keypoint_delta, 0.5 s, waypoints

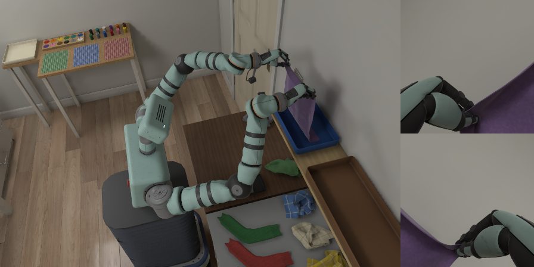R 311 828 837, 75 61 26, 60 -79 14, 0, tips 13 37 105, 19 42 106, 3 40 106. L 266 840 1035, 78 61 9, -60 79 -14, 0, tips 12 -35 105, 18 -40 105, 3 -38 105. Base. Camera 2262, -7 76 64, 100 9 0

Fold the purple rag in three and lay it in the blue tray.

R481519495480519496483522497t502524489i497484492m501491495 L479520495482517497486520498t503479491i498513493m502506496 B500500500
